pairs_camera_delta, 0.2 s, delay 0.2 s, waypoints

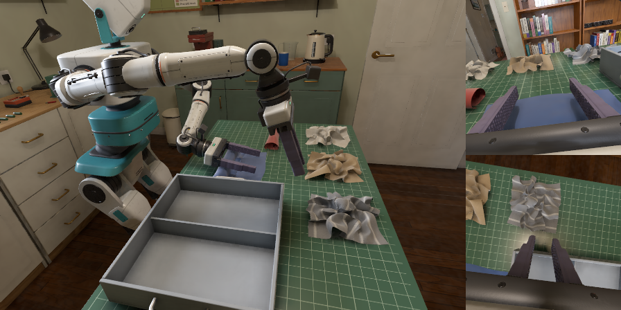R 154 24 600, 38 84 40, -22 50 -84, 32. L 76 20 896, 97 23 -12, -22 50 -84, 100. Base. Camera 508, -5 -86 -50

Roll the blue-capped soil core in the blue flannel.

R: position x=-1 y=+0 z=-1 | L: position x=+14 y=+4 z=+0 rotation rx=+0.0 ry=+0.1 rz=+0.2
